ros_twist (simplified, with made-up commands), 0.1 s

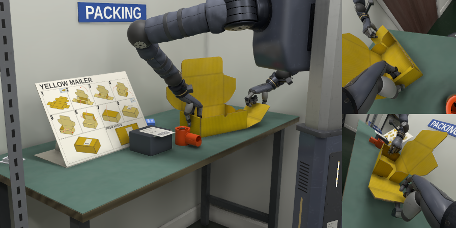R 512 -204 64, 5 27 -96, 23 93 27, 16, tips 17 25 106, 17 69 108, 6 43 74, -10 40 66, -21 39 60. L 459 156 47, 5 7 -100, -7 99 7, 3, tips 17 -35 124, 23 -54 122, 7 -53 121, -10 -43 54, -22 -42 51. Base. Camera -991 974 486, 87 -43 -23, -44 -90 0

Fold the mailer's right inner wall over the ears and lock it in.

right_twist: {linear: {x: 0.007, y: 0.020, z: 0.058}, angular: {x: 0.09, y: -0.08, z: 0.09}}
right_gripper: {position: 0.013}
right_thumb: {thumb_x: 0.000, thumb_y: 0.000, thumb_z: 0.000}
right_index: {index_x: 0.010, index_y: -0.050, index_z: 0.000}
right_middle: {middle_x: 0.000, middle_y: 0.000, middle_z: 0.000}
right_ring: {ring_x: 0.000, ring_y: 0.000, ring_z: 0.000}
right_little: {little_x: 0.000, little_y: 0.000, little_z: 0.000}
left_twist: {linear: {x: 0.000, y: 0.000, z: 0.000}, angular: {x: 0.00, y: 0.00, z: 0.00}}
left_gripper: {position: 0.000}
left_thumb: {thumb_x: 0.000, thumb_y: 0.000, thumb_z: 0.000}
left_index: {index_x: 0.000, index_y: 0.000, index_z: 0.000}
left_middle: {middle_x: 0.000, middle_y: 0.000, middle_z: 0.000}
left_ring: {ring_x: 0.000, ring_y: 0.000, ring_z: 0.000}
left_little: {little_x: 0.000, little_y: 0.000, little_z: 0.000}
cmd_vel: {linear: {x: 0.000, y: 0.000}, angular: {z: 0.00}}
